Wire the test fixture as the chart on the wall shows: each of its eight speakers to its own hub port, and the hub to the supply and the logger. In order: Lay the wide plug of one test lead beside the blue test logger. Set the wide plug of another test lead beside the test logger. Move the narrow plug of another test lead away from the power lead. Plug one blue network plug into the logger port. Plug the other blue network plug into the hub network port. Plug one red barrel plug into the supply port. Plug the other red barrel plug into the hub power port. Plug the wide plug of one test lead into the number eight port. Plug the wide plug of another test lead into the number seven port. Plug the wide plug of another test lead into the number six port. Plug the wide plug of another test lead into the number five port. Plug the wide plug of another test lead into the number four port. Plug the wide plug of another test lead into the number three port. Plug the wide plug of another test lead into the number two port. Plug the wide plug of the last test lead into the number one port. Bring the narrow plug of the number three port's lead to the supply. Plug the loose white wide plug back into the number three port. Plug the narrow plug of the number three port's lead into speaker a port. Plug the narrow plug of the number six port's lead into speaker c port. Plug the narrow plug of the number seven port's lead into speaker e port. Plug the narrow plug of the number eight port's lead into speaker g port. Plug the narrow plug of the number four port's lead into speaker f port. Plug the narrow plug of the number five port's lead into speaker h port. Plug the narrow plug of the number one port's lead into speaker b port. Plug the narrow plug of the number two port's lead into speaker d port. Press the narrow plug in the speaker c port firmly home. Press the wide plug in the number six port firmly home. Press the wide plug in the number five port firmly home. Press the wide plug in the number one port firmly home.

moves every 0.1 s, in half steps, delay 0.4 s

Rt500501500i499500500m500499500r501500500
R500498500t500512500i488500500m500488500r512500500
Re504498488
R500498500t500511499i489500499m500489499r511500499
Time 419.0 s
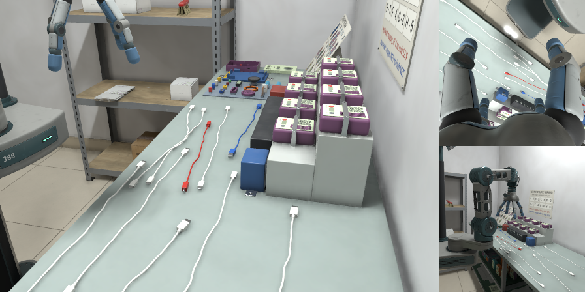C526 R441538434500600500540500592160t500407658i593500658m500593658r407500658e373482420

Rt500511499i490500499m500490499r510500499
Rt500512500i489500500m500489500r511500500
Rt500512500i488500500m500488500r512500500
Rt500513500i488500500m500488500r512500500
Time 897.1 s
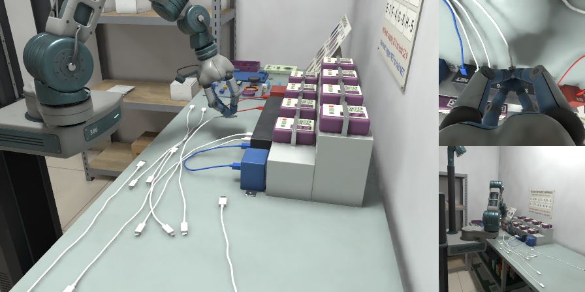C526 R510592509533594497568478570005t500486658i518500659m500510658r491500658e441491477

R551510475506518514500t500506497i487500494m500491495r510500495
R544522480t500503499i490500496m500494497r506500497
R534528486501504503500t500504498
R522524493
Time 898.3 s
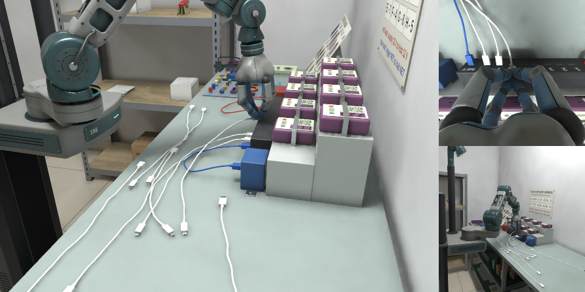C526 R528594500514599497585490552006t500486658i517500659m500511658r491500658e460498477

R500506500t500508496i485500493m500488494r512500493
Rt500497500i502500500r513500493
hold
hold
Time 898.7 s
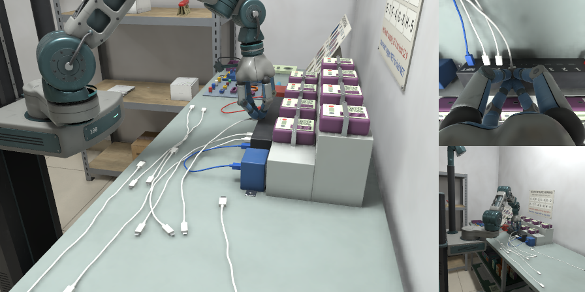C526 R528595500514599497585490552006t500486658i518500659m500511658r491500658e460499476

Rt500497500i502500500
Rt500497499i502500500m500488493
Rt500497499
Rt500497499i502500500
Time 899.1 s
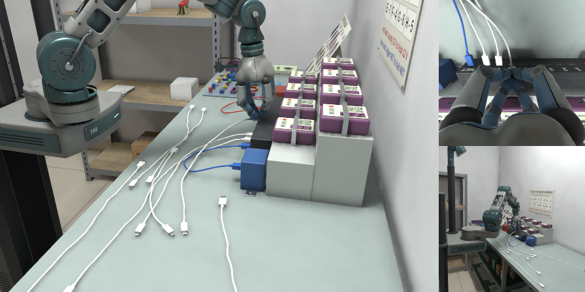C526 R528595500514599497585490552009t500483658i518500658m500511658r492500658e460500476

Rt500496500
Rt500495501i502500500
Rt500495501i503500501
Rt500495501i504500501
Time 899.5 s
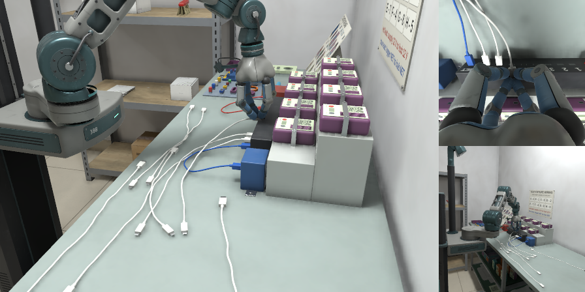C526 R529595500514599497585490552012t500479657i518500657m500511657r492500658e460500476

Ri505500502
Rt500498500i505500502
Ri506500502
hold
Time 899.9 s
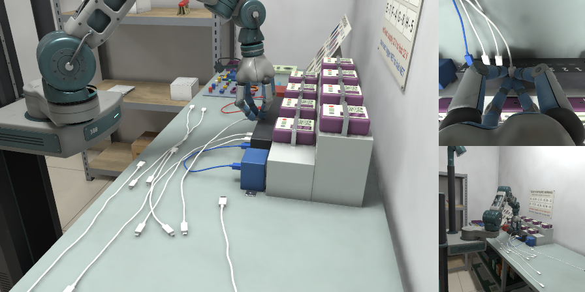C526 R529595500514599497585490552018t500473658i519500657m500511657r492500658e460500476

Ri504500501
R499502502498500495500i502500500
R497502501497500485500i502500500
R495504502495500475500i502500500
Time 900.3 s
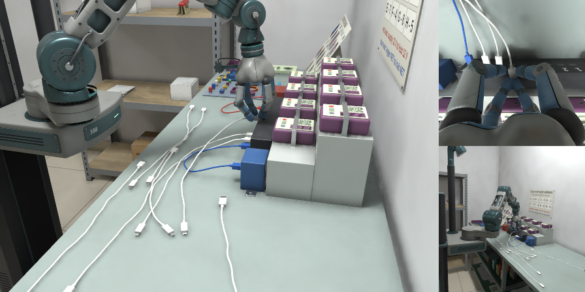C526 R529595500514599497585490552020t500471658i525500659m500511657r492500658e460500476

R493504501493500470500i502500500
R490506502490500466500i502500500
R492506503490502463500i502500500
R493506501490502466500i502500500
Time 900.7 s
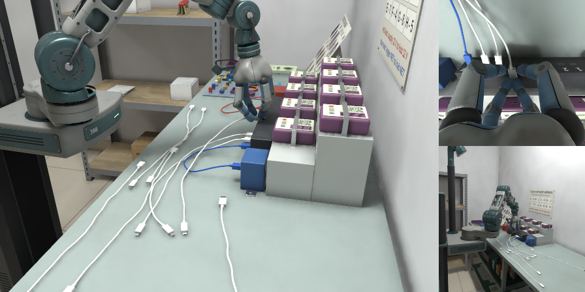C526 R528595500521598495584484552020t500471658i528500659m500511657r492500658e458499477

R495506502493500470500i502500500
R496504500494500477500i502500500
R497504501496500487500
R500502500498500495500
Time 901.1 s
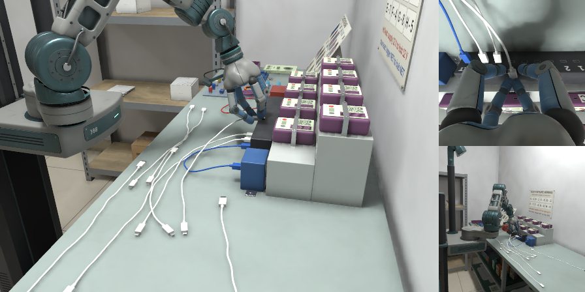C526 R527596500545589489578467553020t500471658i530500659m500511657r492500658e449496479

R500502500i501500499
hold
Ri500500499
Rt500505500i491500499m500496500r501500500
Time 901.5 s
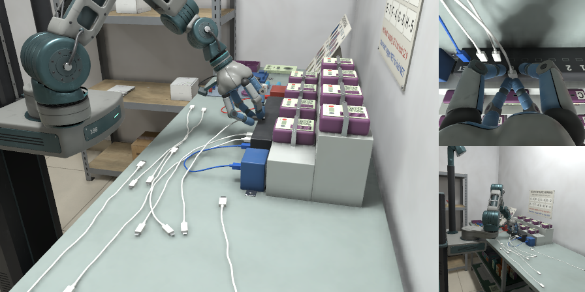C526 R527596501557581486572458555020t500471658i532500660m500511657r492500658e445496482

Ri492500499r499500500
Rt500505500i493500499
Rt500505500i494500500r501500499
Rt500503500i494500500m500497499
Rt500502499i497500499m500495497r505500498
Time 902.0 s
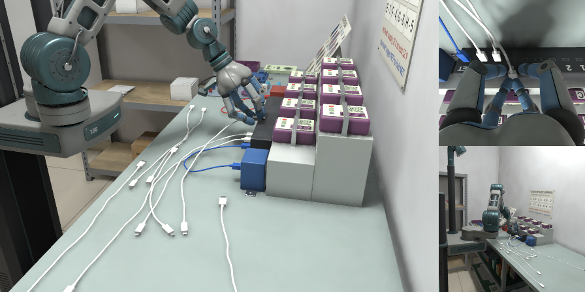C526 R527596501557581486572458555017t500475658i527500658m500511659r490500659e445496482

Rt500510495i485500492m500481489r518500490
R500500500t500518490i473500484m500470480r529500481
R496500500t500521488i469500480m500466475r533500475
R490498502t500518490i471500482m500468477r531500477
R485494503t500513494i477500488m500474483r525500484
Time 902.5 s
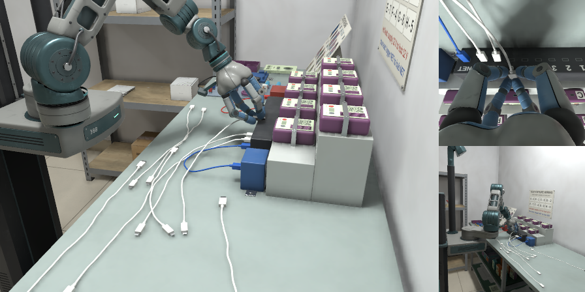C526 R527596501557581486572458555014t500478658i523500658m500511659r489500658e445496482

R482492504t500512495i479500489m500475484r523500485
R479492505
R480494503t500513494
R485496503
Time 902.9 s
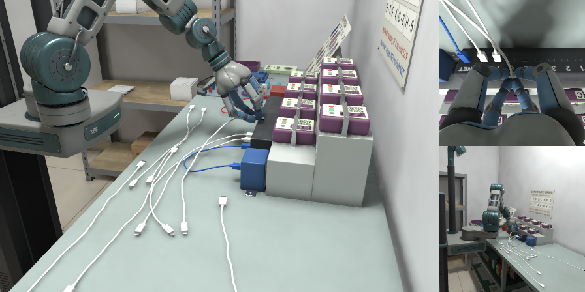C526 R526596501557581486572458555010t500481656i521500657m500509658r492500657e444496482

R490498502
hold
hold
hold
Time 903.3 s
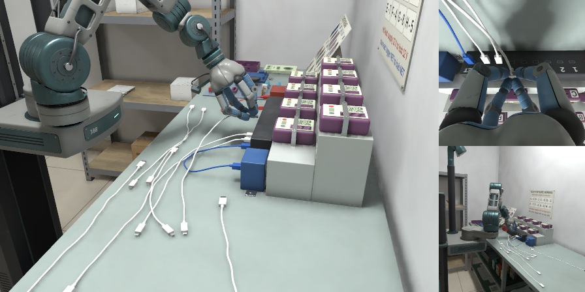C526 R522595502557581486572458555010t500480656i521500657m500509658r491500657e442495481

Rt500512495i478500488m500505500r495500500
hold
Rm500508502r491500503
Rm500513505r487500505
Ri479500488m500513504r487500504
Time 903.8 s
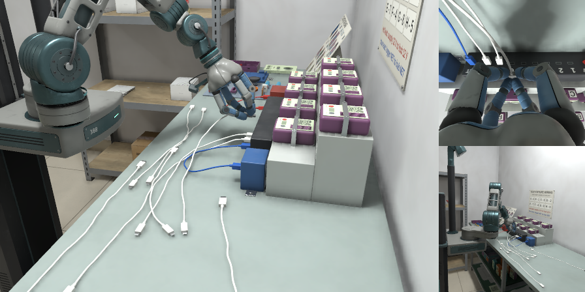C526 R521594502557581486573458555010t500480656i521500657m500509658r491500658e441494481

Rm500513504r487500504
Rm500514503r486500503
Rt500512494m500514503r486500503
Rm500514502r486500502
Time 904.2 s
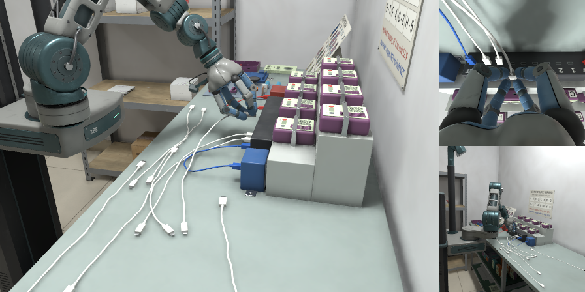C526 R521594502557581486573458555019t500480657i521500657m500518660r482500660e441494481

Ri479500489m500514502r486500502
Rm500514501r486500501
hold
R499500502
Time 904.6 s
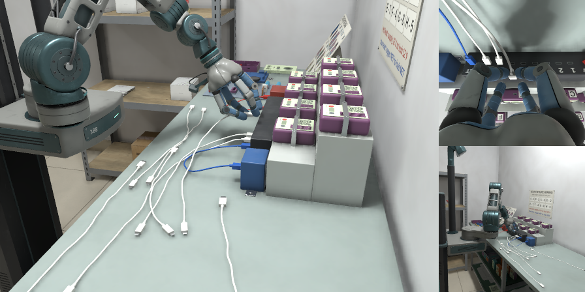C526 R521594502557581486573458555038t500480657i521500657m500537665r463500665e441494481

R492502503
R479504505
R470512507499502497500
R462524508497504492500
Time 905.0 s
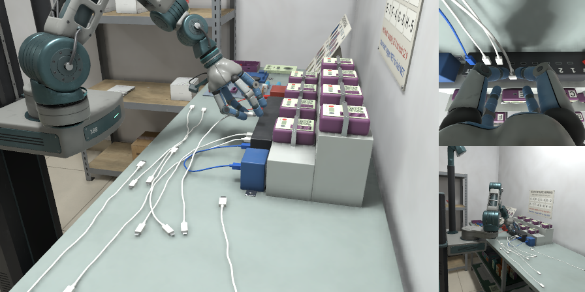C526 R521594502557581486573458555051t500480657i521500657m500550666r450500666e441494481

R464540509497506489500
R472546506496506487500
R482540504496504487500
R489526503498502490500
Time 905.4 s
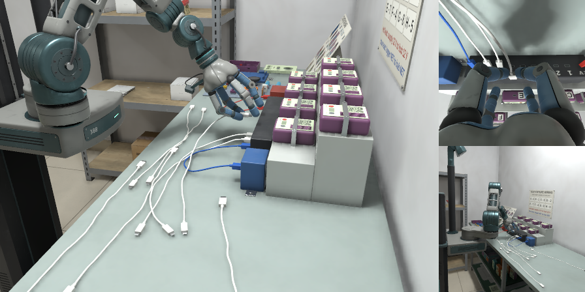C526 R517596503558580486572458554053t500480657i521500657m500552666r448500666e439494482

R493512501
R498504499
hold
R500500500
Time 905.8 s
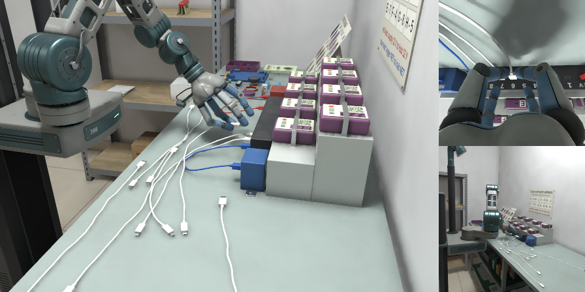C526 R511605504565574481570452553053t500480657i521500657m500552666r448500666e439500493

Rm500505498r495500498
Rr493500499
Rm500505498r491500499
Rm500505498r489500499
Rm500506498r490500498
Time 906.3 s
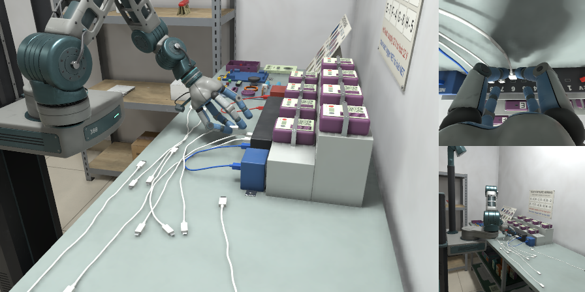C526 R510606504565573481570451553053t500480657i521500657m500553666r447500666e439500493

Rm500508498r491500498
Rm500509498r491500498
hold
hold
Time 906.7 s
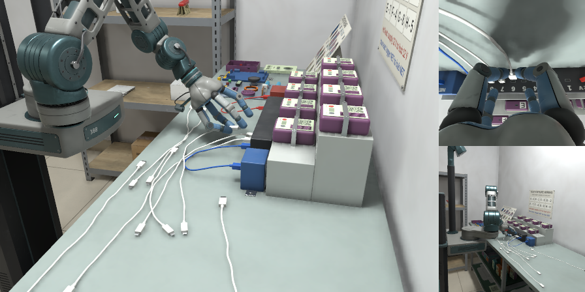C526 R510606504565573481570451553059t500480657i521500657m500558664r438500665e439500493

hold
Rm500510497r491500497
hold
Rm500510497r491500497
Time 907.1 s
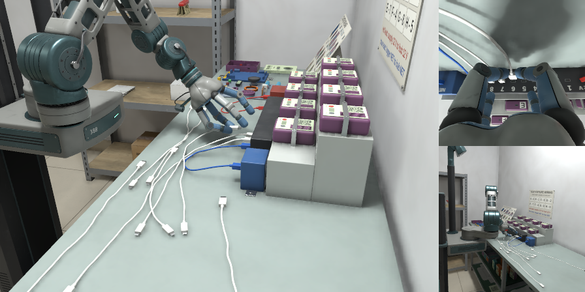C526 R510606504565573481570451553068t500480657i521500657m500568662r428500663e439500493

Rm500508498r492500497
hold
hold
hold
hold
